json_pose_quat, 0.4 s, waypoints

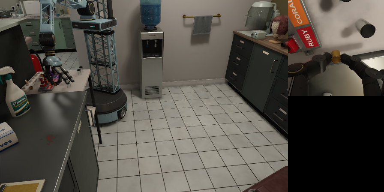R 898 343 928, 19 11 -98, -27 96 5, 15, tips 0 -20 175, 30 112 167, 0 18 177, -30 111 167. Base. Camera 1719 1396 1486, -78 -37 -50, -41 91 -2
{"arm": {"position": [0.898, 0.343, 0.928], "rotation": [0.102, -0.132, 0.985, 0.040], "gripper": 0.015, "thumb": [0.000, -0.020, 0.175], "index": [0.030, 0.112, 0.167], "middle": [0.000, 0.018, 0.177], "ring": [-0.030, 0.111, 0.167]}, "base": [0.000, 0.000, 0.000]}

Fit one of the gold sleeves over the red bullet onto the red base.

{"arm": {"position": [0.919, 0.275, 0.971], "rotation": [0.107, -0.008, 0.994, 0.027], "gripper": 0.000, "thumb": [0.000, -0.001, 0.167], "index": [0.030, 0.101, 0.174], "middle": [0.000, -0.012, 0.163], "ring": [-0.030, 0.099, 0.174]}}
